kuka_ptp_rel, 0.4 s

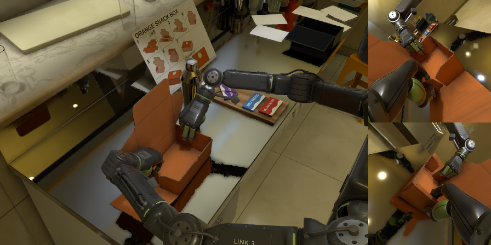R joints 68 24 -65 52 105 -69 -80, 603 -101 51, 14 11 -98, -6 99 11, 5, tips 18 38 123, 24 59 125, 7 59 124, -10 44 56, -22 42 50. L joints 68 20 -61 43 107 -72 -83, 608 98 45, 8 -18 -98, 3 98 -18, 0, tips 18 -34 109, 20 -48 107, 6 -46 60, -10 -43 56, -22 -42 51. Torso joints 389. Base. Camera 115 620 911, 43 -60 -67, -82 -58 -1

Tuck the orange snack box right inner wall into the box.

R: PTP_REL {A1 -0.27, A2 -2.09, A3 -0.94, A4 -3.45, A5 -1.78, A6 0.26, A7 -1.43}
R: GRIP(0.4)
R: SET_thumb({thumb_x -1.4, thumb_y -8.5, thumb_z 4.5})
R: SET_index({index_x 0.5, index_y 3.3, index_z 1.5})
R: SET_middle({middle_x 0.0, middle_y 4.8, middle_z 2.1})
L: PTP_REL {A1 0.21, A2 -0.56, A3 0.02, A4 -1.25, A5 0.07, A6 -0.27, A7 -0.57}
